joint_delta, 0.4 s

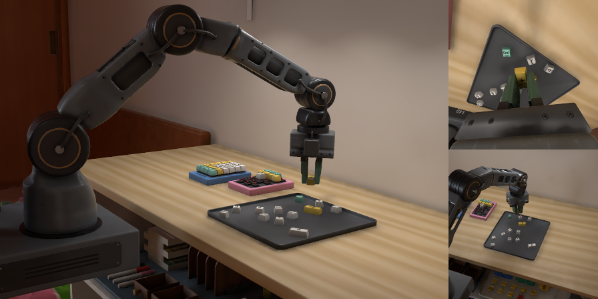R joints 16 40 79 0 61 -60, 582 -149 75, 0 0 -100, 70 -71 0, 17. Torso joints 375. Base. Camera -307 -1103 407, 55 81 -21, 83 -56 2

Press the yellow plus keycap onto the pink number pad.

R385468557501478904497 B500500500
